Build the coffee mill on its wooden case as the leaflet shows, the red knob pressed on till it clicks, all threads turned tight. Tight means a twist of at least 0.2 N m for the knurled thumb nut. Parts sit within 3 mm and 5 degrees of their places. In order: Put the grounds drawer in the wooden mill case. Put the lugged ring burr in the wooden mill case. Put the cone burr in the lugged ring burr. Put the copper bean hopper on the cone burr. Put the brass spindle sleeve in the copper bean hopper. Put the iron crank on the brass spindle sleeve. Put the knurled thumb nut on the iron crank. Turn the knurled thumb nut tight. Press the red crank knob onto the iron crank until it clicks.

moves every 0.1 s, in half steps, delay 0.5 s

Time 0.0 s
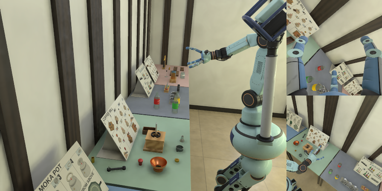C521 R580584652403522509498456590142t500418647i571541647m429541647e673535574

hold
R500506500
R500520500e500518500
R500534500e499538496
R503544497e499550496
R503548497500500500500e498546500
R498548500e497542503
R497542503e498540500
R500534500e500540498
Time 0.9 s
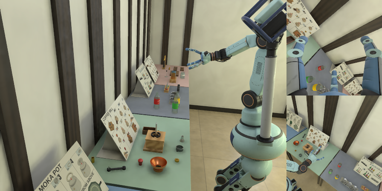C521 R580589652403522509498456590142t500418647i571541647m429541647e673539574

R500536500e500540498
R500540500e498540500
R498540500e498540500
R500532500e497540497
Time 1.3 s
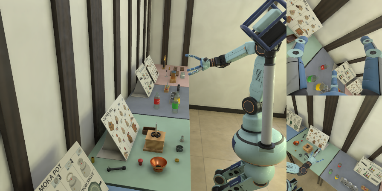C521 R580599652403522509498456590142t500418647i571541647m429541647e673549574

R500520500e499534494
hold
hold
hold
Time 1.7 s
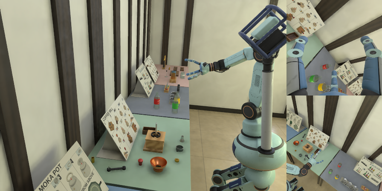C521 R580607651403522509498456590142t500418647i571541647m429541647e673555574

hold
hold
R489516499504498493500t500509500i492495500m508495500
R478536495508498483500t500512500i490494500m510494500
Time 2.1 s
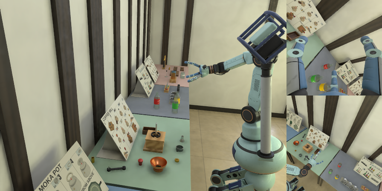C521 R580610651403522509498456590142t500418647i571541647m429541647e672562573

R466564490514494467500t500511500i491495500m509495500
R461586483521488453500t500508499i491495499m509495499
R467600475527482444500t500506500i491495500m509495500
R478604469528478441500t500505500i491495500m509495500
R491592465527476444500t500506500i490494500m510494500
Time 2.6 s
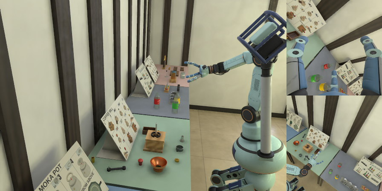C521 R579613651404526509496454589136t500424647i566538647m434538647e673561574

R499580463525472446500t500507500i490494500m510494500
R504570458524466448500t500508500i490494500m510494500
R506568451525460450500t500508500i490494500m510494500
R504560443523452453500t500508500i490494500m510494500
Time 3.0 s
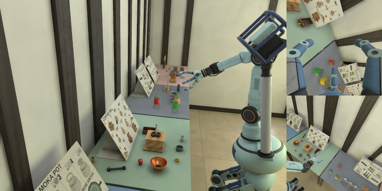C521 R572630648415552507474447580113t500434647i555532647m445532647e672561580

R496554435524444455500t500508500i496498500m504498500
R486548427524436463500t500508500i496498500m504498500
R474542422522432472500t500507500i499500500m501500500
R464540414519428479500t500507499i488493497m512493497
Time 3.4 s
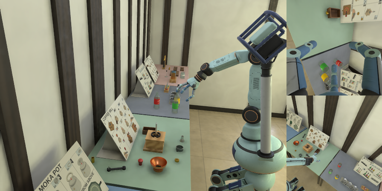C521 R572649639440580505438450560090t500442647i544525647m456525647e669561586

R454540409516426483500t500504500i499499500m501499500
R453540405515426488500t500505499i495497499m505497499
R458544399514424490500t500503500i504503501m496503501
R469550394511428487500
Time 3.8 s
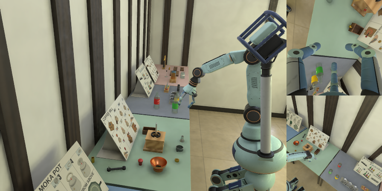C521 R571662623469595503406469513069t500454647i535520647m465520647e660563592

R480556389508430483500
R497562389503436481500i502501500m498501500
R508564395501444481500i501500500m499500500
R512562408500458484500
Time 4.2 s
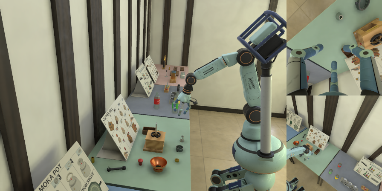C521 R561671603480598502412483457057t500460646i530517646m470517646e647567592

R509558421498472486500
R503554439
R496550453498498499500
R496538470
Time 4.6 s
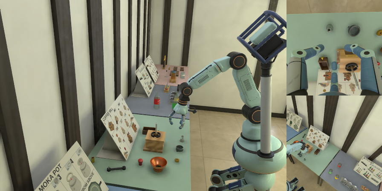C521 R559682582491600501439495421061t500461646i533520647m467520647e637572588

R498526484
R499512494
hold
hold
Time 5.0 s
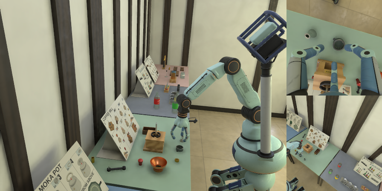C521 R561696563501600500458501409062t500461646i534519647m466519647e624579581

hold
hold
R503510503
R504520507
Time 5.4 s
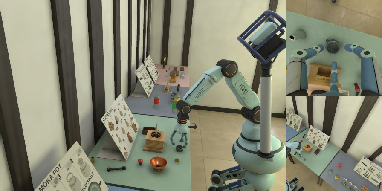C521 R560701560500600500458500409062t500461646i534519647m466519647e622581580

R503528505
R503530503
R500526502
R500518502502500501500
hold
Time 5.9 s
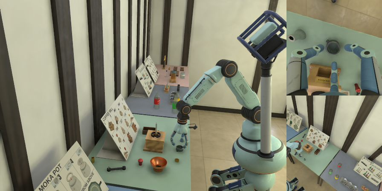C521 R560703561500600500458500409062t500461646i534519647m466519647e622582580

hold
hold
Rt500504500i496498500m504498500
hold
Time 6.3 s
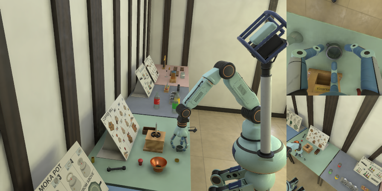C521 R561708561500600500457500409062t500461646i534519647m466519647e619583580

Rt500504500i496498500m504498500
Rt500504500i496497500m504497500
Rt500504500i496497500m504497500
Rt500504500i496498500m504498500
Rt500504500i496498500m501500500
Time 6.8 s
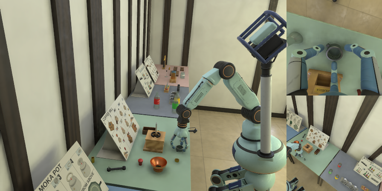C521 R561708561500600501458500409060t500462646i533519647m467519647e619584579

Rt500499500i499500500m501500500
Rt500504499i493496498m507496498
Rt500509497i487493495m514492495
Rt500513496i483490493m518490493
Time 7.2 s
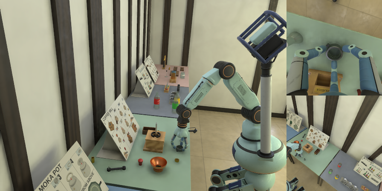C521 R561708561500600501458500409048t500468646i528516647m472516647e619584579

Ri484491493
Rt500512496m516491493
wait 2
R500486500
R500472498
R499466488
R499470473
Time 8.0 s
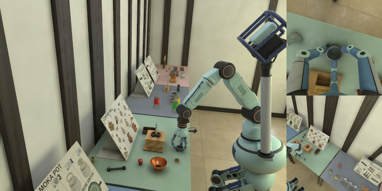C521 R561708561500600501458500409043t500470646i525514646m474515646e619584579

R500486452498500499500
R499502440
R499520449
R500530467
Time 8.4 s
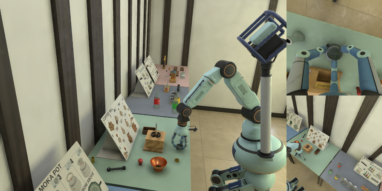C521 R561704560500600501457500409043t500470646i525514646m474515646e621582579

R498528486
R499520496
R500510500
hold
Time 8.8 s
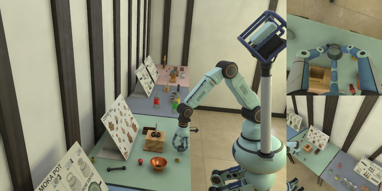C521 R561704550500600500457500410043t500470646i525514646m474515646e620583575

hold
Rt500509497i488494496m512492496
R500498502t500503499i496498499m504497499
Rt500499500i501500500m499501500
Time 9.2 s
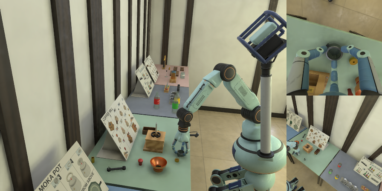C521 R560708548500600500457500410043t500470646i525514646m474515646e618585573

Rt500497500i503501500m498502500
Rt500495500i504502500m496502500
Rt500494500i506504500m495503500
Rt500496500i504503500m496502500
hold
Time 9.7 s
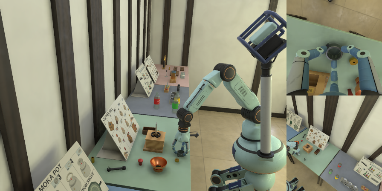C521 R561708548500600500457500409044t500470646i526514647m473515647e618585573

R500490500
R500480500
R500474500
R500476500
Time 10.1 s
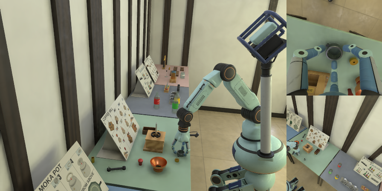C521 R561708548500600499457500409057t500463646i532518647m468518647e618585573

R500484498
hold
hold
hold
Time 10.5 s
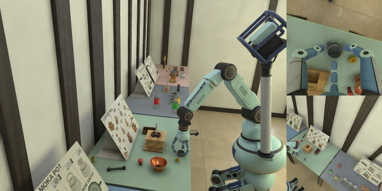C521 R561704548500600499457500409058t500463646i532518647m468519647e620584574

R499484504500504502500t500492500i507504500m493504500
R495468512500508502500
R486454533501518504500
R473446554500530506500
R462448578499542511500
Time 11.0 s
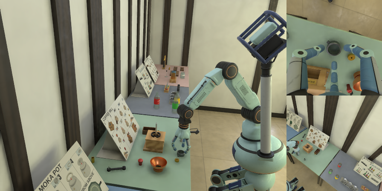C521 R561702548500600499457500409058t500463646i532518647m468519647e620583574

R455458592499550513500
R451470599499556513500
R448476602498560515500
R448484602494562516500
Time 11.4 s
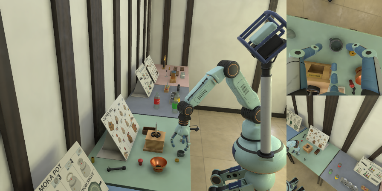C521 R559696551498600500451499413072t500456646i538522647m462522647e624580576

R448490602494560516500
R448498604494558516500
R447506600491554515500
R451518591491546513500
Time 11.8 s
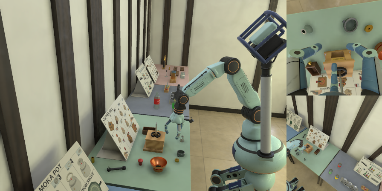C521 R548686573489599501420491440074t500455646i539522647m461523647e627577586

R457532575493538512500
R469542549496528509500
R480544528497518505500
R488536511499508502500
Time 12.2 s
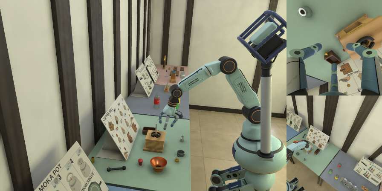C521 R538685592479598502405480476074t500455646i539522647m461523647e625579591

R494524501499502502500
R500512498
R502504500
hold
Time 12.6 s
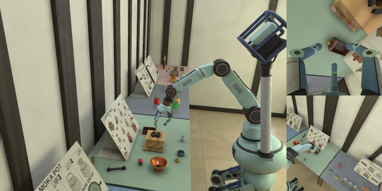C521 R528692609472596503404472508074t500455646i539522647m461523647e617586597

hold
hold
R498514500
R498530500
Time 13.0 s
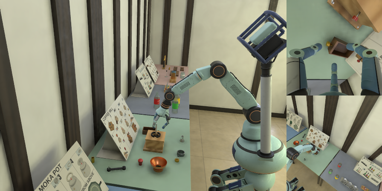C521 R526696610471596503405471511074t500455646i539522647m461523647e616588598

R498542500
R500544500
R500536500
R500524500
R502512500
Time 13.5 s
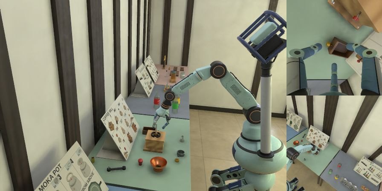C521 R526698610471596503405471511074t500455646i539522647m461523647e615589598

hold
hold
hold
Rt500512500i490494500m510494500
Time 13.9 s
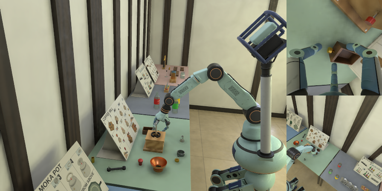C521 R526707610471596503405471511074t500455646i539522647m461523647e611593599

Ri489494500
Rt500512500i489494500m511494500
Rt500512500i500501499m500501499
R500500500502500500500t500501499i495499498m505499498
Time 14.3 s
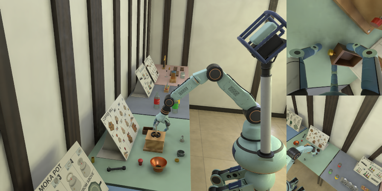C521 R526708610471596503405471511074t500455646i539522647m461523647e611593599

Rt500503498i488495496m512495496
Rt500507496i480490494m520490494
Rt500512496i476489492m524488492
Rm524490492
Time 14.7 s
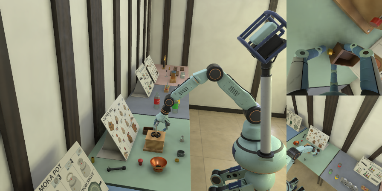C521 R526707610471596503405471511056t500470647i535518647m465518648e611593599

Rt500510496
hold
hold
R500482500
R502460500
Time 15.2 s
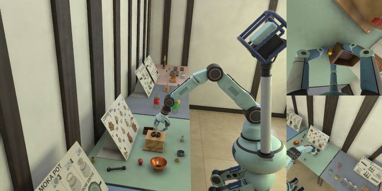C521 R526707610471596504405471510052t500473645i533515646m466516646e611593598

R512432497
R523414492499500496500t500505498i475494492m525493492
R539406484499498494500i474495492m525495492
R554412476500498492500t500501500m526496491
R570426466499498490500t500500501i475497492m526497492
R580442457499498490500i474498492m526498492
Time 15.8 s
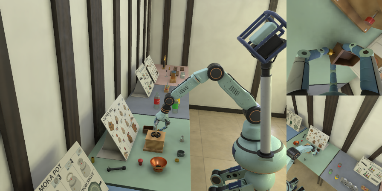C521 R527702610471596504405471510048t500477643i533513646m466514646e615588598

R586464447499496490500
R588484439497496488500t500499500i474498492m526498492
R582506432497496488500m526498492
R576522425499498488500i473499492
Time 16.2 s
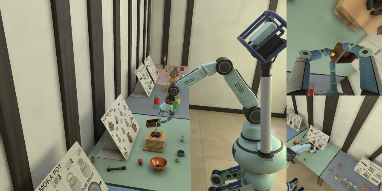C521 R537682606475597503404475509045t500480642i533512646m466513646e629577595

R566538419499498490500t500503499i477493493m523493493
R551550417498498490500
R531558420498496490500i477493492
R509564423498496492500
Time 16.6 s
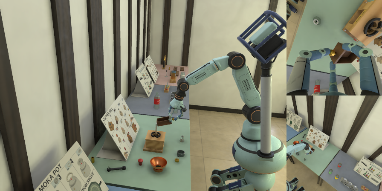C521 R553676596481598502402481507046t500479643i533512646m466513646e640570592

R489558441499498494500i476496493
R477548458497500497500
R475530482498500499500
R479516497
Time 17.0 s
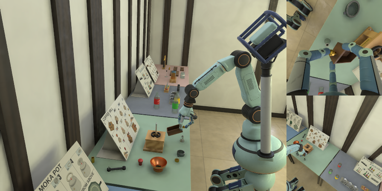C521 R568685577489599501401489505045t500479643i534511646m466512646e641569587

R488506503m523495493
R496502501
hold
hold
